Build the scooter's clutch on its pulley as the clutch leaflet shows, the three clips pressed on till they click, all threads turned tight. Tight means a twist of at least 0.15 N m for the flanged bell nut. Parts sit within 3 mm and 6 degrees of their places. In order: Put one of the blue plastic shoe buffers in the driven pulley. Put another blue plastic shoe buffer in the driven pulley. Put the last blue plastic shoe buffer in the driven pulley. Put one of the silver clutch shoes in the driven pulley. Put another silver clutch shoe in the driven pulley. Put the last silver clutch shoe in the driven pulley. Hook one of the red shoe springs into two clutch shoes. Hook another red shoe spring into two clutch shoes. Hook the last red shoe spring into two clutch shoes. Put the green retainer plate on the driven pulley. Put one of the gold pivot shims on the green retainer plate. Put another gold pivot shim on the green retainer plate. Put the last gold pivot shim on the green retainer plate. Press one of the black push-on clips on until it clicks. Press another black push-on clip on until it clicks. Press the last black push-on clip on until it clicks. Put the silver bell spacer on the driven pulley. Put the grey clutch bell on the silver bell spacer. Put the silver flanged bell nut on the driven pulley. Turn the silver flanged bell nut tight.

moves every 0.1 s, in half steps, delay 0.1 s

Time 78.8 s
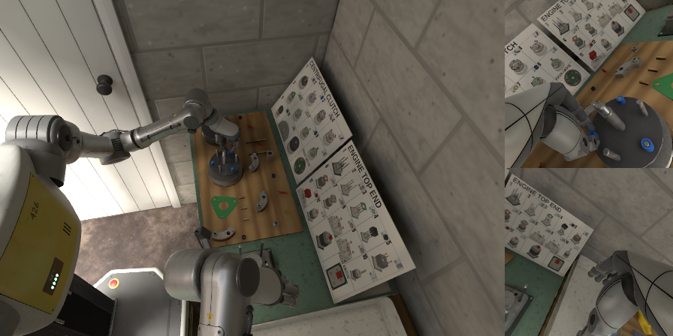C555 R507673286500600500600500507104t509490633i525612635m507613635r489613631e478632198 L482737431500600500402500519000t517461634i518438635m507452568r489454560e380719416

hold
hold
Lt501495499i501505499
L498496498t500500499i500501500
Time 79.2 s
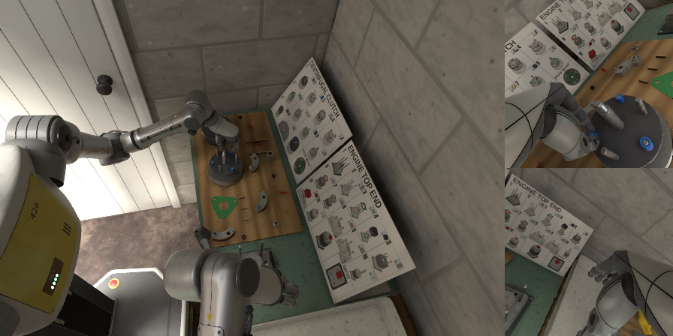C555 R507673286500600500600500507104t509490633i525612635m507613635r489613631e478632198 L482738431500600500402500519000t517461634i518438635m507452568r489454560e380719416

Lt500501500i500499500
L498494498
Lt500501500i500499499
L500490498500498500500i500499500
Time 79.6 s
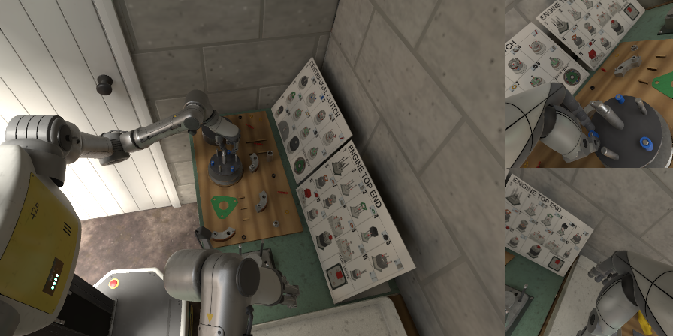C555 R507673286500600500600500507104t509490633i525612635m507613635r489613631e478632198 L482737431500600500402500519003t516463634i518437635m507452568r489454560e380719416

L500468500498494500500t499505500i499495500m500500501r500500501
L504446501494486501500i499494500m500501505r500502505
L527448505488470500500i499495500r500501506
L554468509482452500500m500501508r500501506
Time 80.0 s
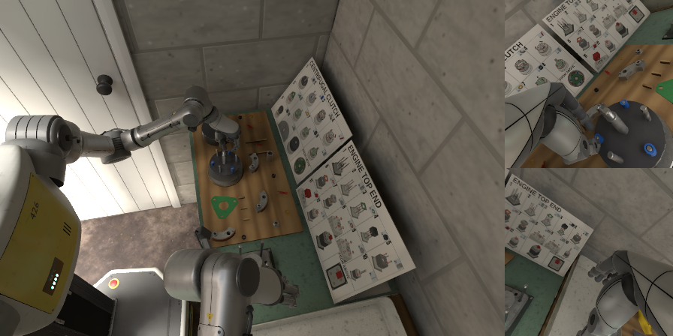C555 R507673286500600500600500507104t509490633i525612635m507613635r489613631e478632198 L483730432500600497401500512009t516468634i517432635m507453571r489455563e384718417

L574500513478442499500r500501506e584520459
L578528514477440497500m500500505
L572546513481446496500
L564548512485454496500m500500502r500500501
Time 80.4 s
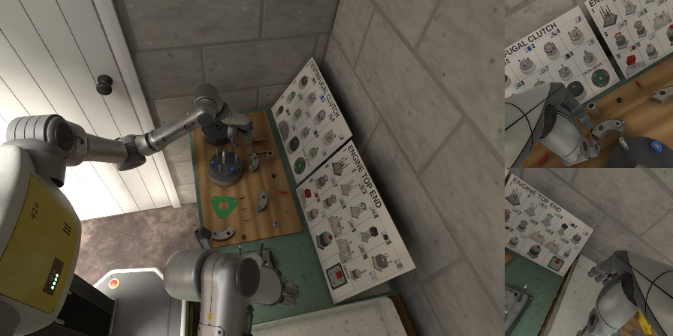C555 R507673286500600500600500507104t509490633i525612635m507613635r489613631e478633198 L498732434505598482404500472010t515468634i517430635m507453578r489457570e399722408

L543544507493472495500r500500501
L524538501498486496500m500499502
L508522499
hold
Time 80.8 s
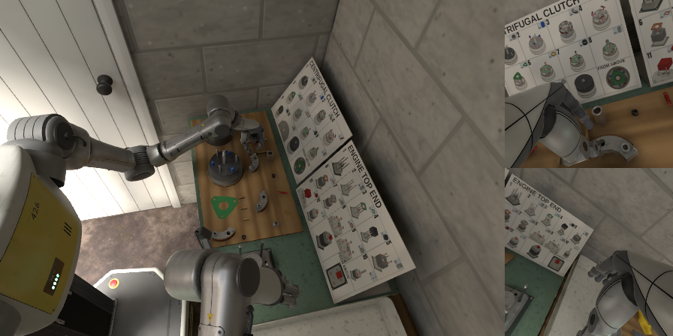C555 R507673286500600500600500507104t509490633i525612635m507613635r489613631e478632198 L506740436511597478410499456011t515468634i517430635m507453580r489457571e403724403

L498500500
hold
Lt500503500i500498500
Lt499506500i500494500
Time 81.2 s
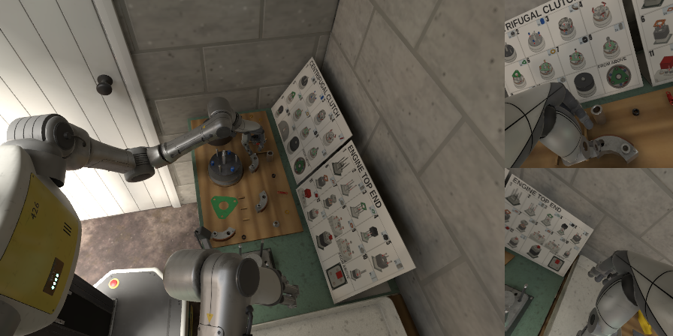C555 R507673286500600500600500507104t509490633i525612635m507613635r489613631e478632198 L506741436511597478410500456011t515469634i517430635m507453581r489457571e403724403

Lt499506500i500494500
hold
hold
Lt500501500
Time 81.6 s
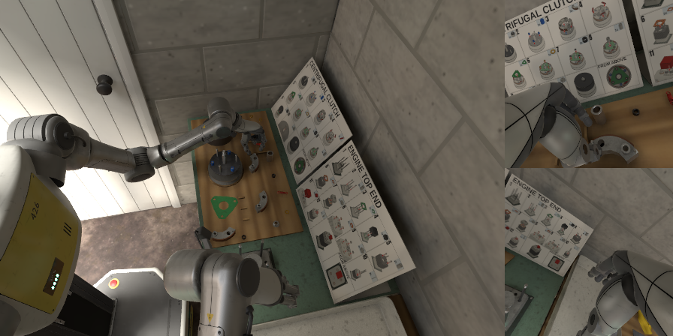C555 R507673286500600500600500507104t509490633i525612635m507613635r489613631e478633198 L506741436511597478410500456020t514475634i517424635m507452581r489457571e403724403

L498500498
L500516498
L500532498502502500500
L500538500
L498534500
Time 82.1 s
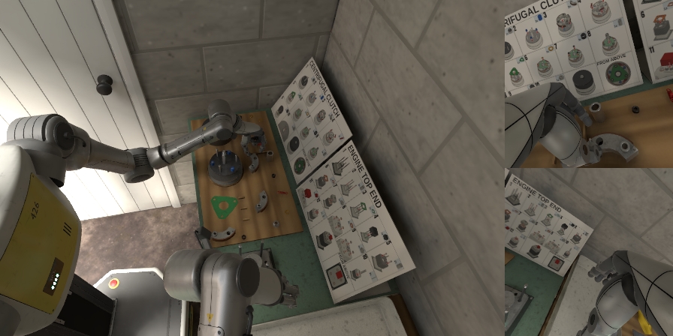C555 R507673286500600500600500507104t509490633i525612635m507613635r489613631e478633198 L507745436511597479410500456021t514475634i517424635m507452581r489457571e402725402

L498526498
L498518498
L498508498
L498502498
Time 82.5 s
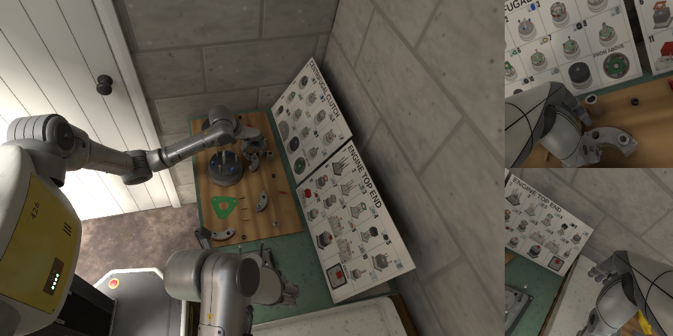C555 R507673286500600500600500507104t509490633i525612635m507613635r489613631e478633198 L507751436511597479410500457021t514475634i517424635m507452581r489457571e401725401

hold
hold
Lt500497500i499503500
Lt501495500i500504500
Li500504500
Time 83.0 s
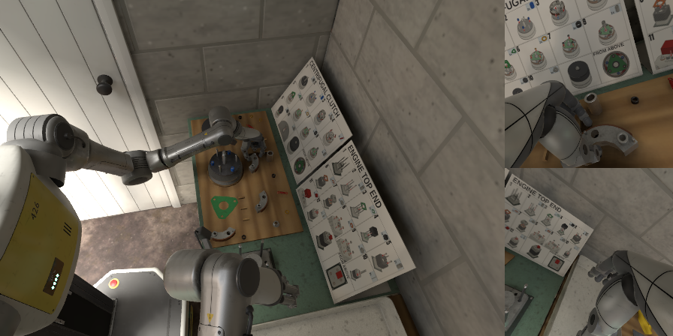C555 R507673286500600500600500507104t509490633i525612635m507613635r489613631e478633198 L507751436511597479410500456018t515473634i516426635m507452581r489457571e401725401

Lt500501500i500505500
Li500504500
Lt500497499i500502499m500500499
Lt501491498i501505498m500501497r500500498
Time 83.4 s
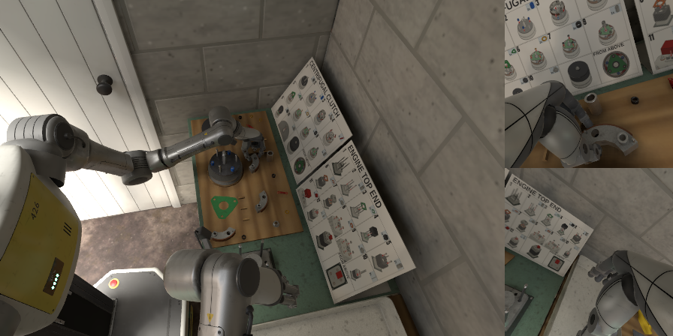C555 R507673286500600500600500507104t509490633i525612635m507613635r489613631e478633198 L507751436511597479410500456016t515473634i517429635m507452580r489457571e401725401

Lt501487497i501509497m500500496r500500497
L496496497t500489498r500500497
L493496491t500490498i501510498m500500497r500500497
L490496487t500491498m500500497r500500497
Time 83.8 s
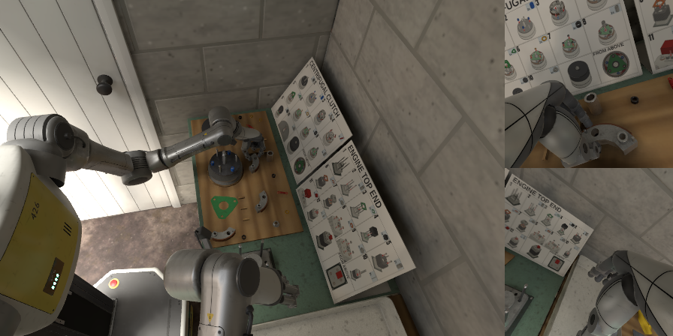C555 R507673286500600500600500507104t509490633i525612635m507613635r489613631e478633198 L506751435511597479410501456013t515470634i516429635m507452576r489457568e401726400

L488498485t500491498m500500497r500500497
L491498489t500491498m500500497r500500497
L495496493t500491498m500500497r500499497
Lt500490498m500500497r500499497
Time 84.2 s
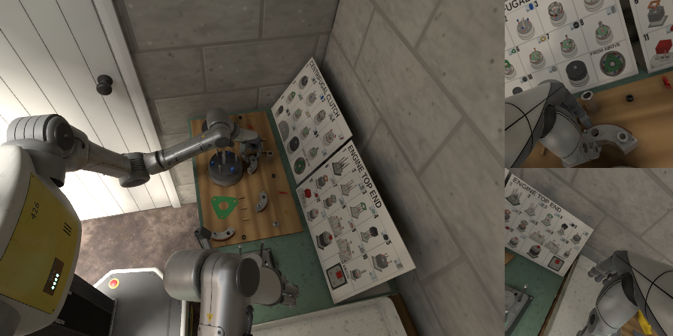C555 R507673286500600500600500507104t509490633i525612635m507613635r489613631e478632198 L505751433511597479410501456013t515471634i516430635m507452572r489456564e399727399

Lt500490498m500500497r500499497
Lt500490498m500500497r500499498
Lt500495499i501505499m500500499r500499500
Lt500500499i500501500m500500502r500500502
Lt500501500i500499500m500500502
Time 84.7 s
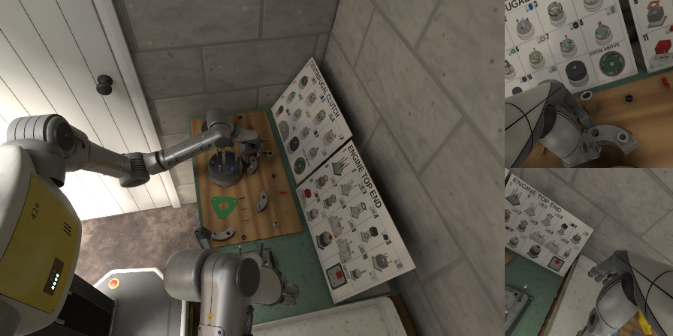C555 R507673286500600500600500507104t509490633i525612635m507613635r489613631e478633198 L505751433511597479410500457015t515472634i516429635m507453570r489455563e399727399

Lr500501501
Lt500501500i500499500
Li500499500
Lt500501500i500498500
Lt500501500m500500501
L498488498500508500500i500498500m500501505r500501504
L500470498498522502500m500500506r500501506
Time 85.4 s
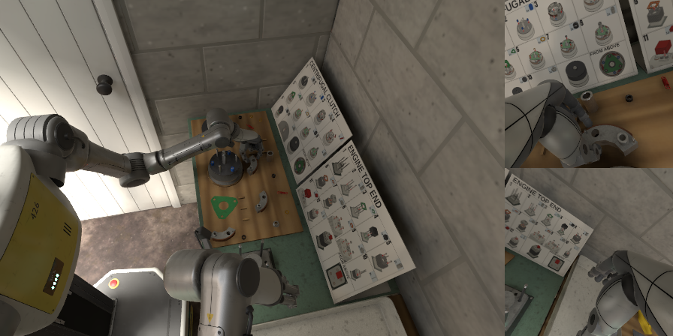C555 R507673286500600500600500507104t509490633i525612635m507613635r489613631e478633198 L505750433510597479409500458018t515474634i516426635m507453573r489456564e399726400

L502458500499538504500m499500506r500501506
L502456498497550506500m499500502r500500504
L501462492497558508500m500500502
L504468483497562508500m500500502r500500502e539452555
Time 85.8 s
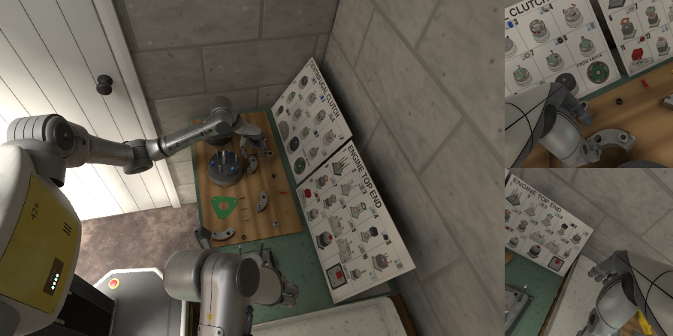C555 R507673286500600500600500507104t509490633i525612635m507613635r489613631e478633198 L505743432499597476401496489019t515474634i517425635m507453578r489457570e402719413

L505474473497562508500r500500501e548454542
L506480465499562508500m500500502e550458532
L504492467499554506500
L503508473499540504500
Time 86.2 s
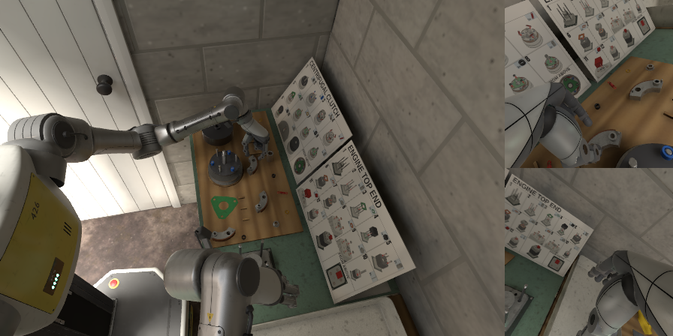C555 R507673286500600500600500507104t509490633i525612635m507613635r489613631e478633198 L506740427484596479405490530019t515474634i517425635m507453580r489457571e411711420

L500514484498524502500
L499508492500510502500
hold
hold
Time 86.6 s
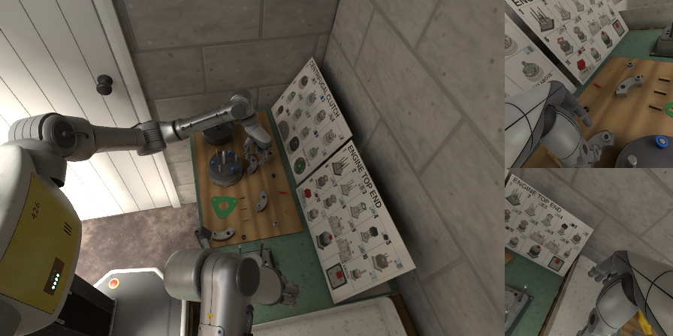C555 R507673286500600500600500507104t509490633i525612635m507613635r489613631e478632198 L506742425480596481409489540019t515474634i517425635m507453580r489457571e413709420

hold
L498514498500502500500t500501500i500498500
L499532496500504498500
L499538496
L498534498500502500500t500501500
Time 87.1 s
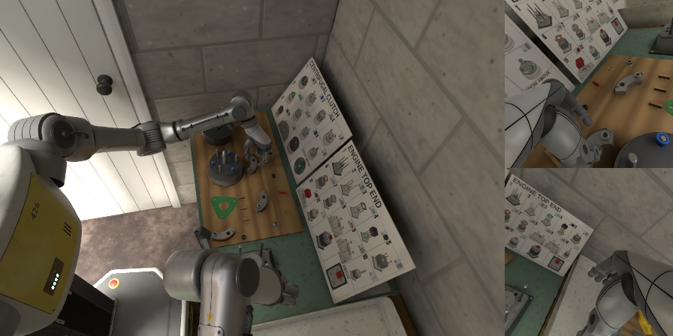C555 R507673286500600500600500507104t509490633i525612635m507613635r489613631e478633198 L506746425480596481410489542020t514475634i517423635m507453580r489457571e413710419

L498524498
L498518498
hold
L498502498
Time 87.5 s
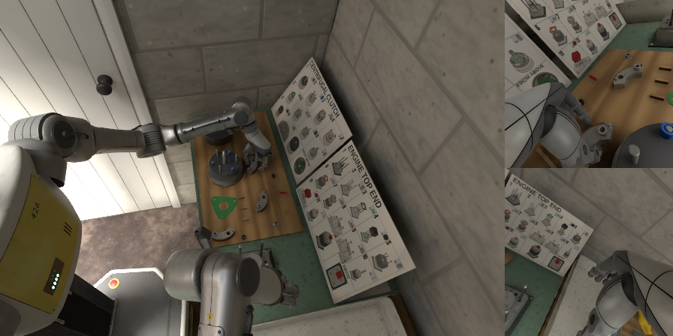C555 R507673286500600500600500507104t509490633i525612635m507613635r489613631e478633198 L506752425479596481410489542021t514475634i517423635m507453580r489457571e413711418

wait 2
Lt500499500i499502500
Lt501496500i500505500
Li500505500
Lt501496500i500506500
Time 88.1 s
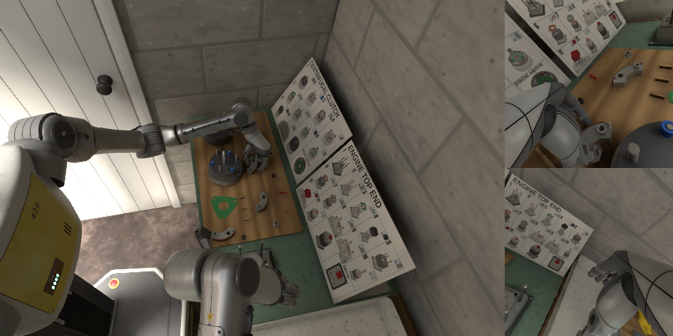C555 R507673286500600500600500507104t509490633i525612635m507613635r489613631e478633198 L506752425480596481410489542016t515472634i517427636m507453580r489457571e413711418

Lt501497500i500505500
Lt500501500i500505500
Lt500495499i501506498m500500499
Lt501484496i502516495m500500497r500499497
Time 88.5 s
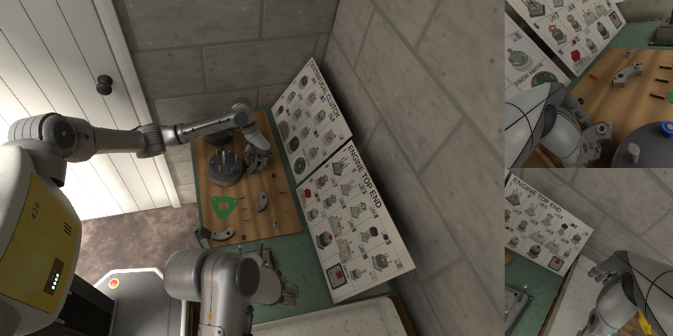C555 R507673286500600500600500507104t509490633i525612635m507613635r489613631e478633198 L506752425480596481410489542014t515472634i517430636m507453580r489457571e413711418

Lt503473491i504524490m500500496r500500497
Lt502472490i504525490r500500497
Lt503472490i505526489m500500497r500500497
L500490498t503473491i505526490m500500497r500500497
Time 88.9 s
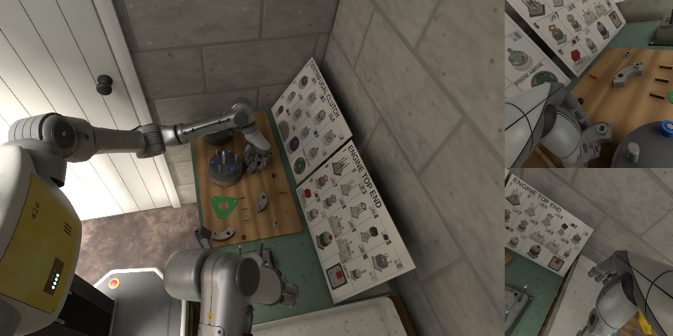C555 R507673286500600500600500507104t509490633i525612635m507613635r489613631e478633198 L506752425480596481410489542011t515470634i517431635m507453576r489457567e413711418

L500480498500498500500t502473491m500500497r500500497
L498456498500492500500t502473491i501527489m500500497r500499497
L496434499500484500500t503473491m500500497r500499497
L496418499502466500500t503473491m500500497r500499497
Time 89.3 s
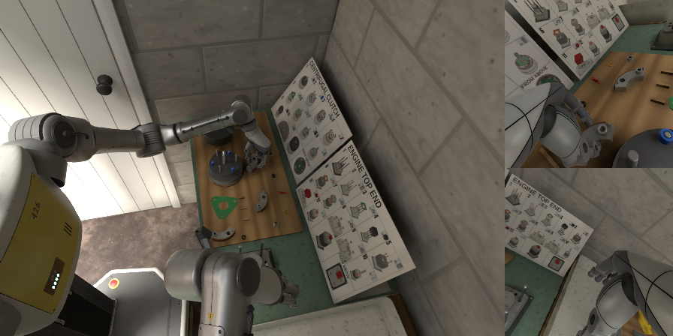C555 R507673286500600500600500507104t509490633i525612635m507613635r489613631e478632198 L506745425481596480408489537011t515469634i516431635m507453572r489456563e412710419

L496416499502448500500t503473490m500500497
L490420499502438500500t503473490m500499497r500499498e483522480
L480428501502436500500t503473490e485524476
L466440502502436502500t503473490r499498499e479526474
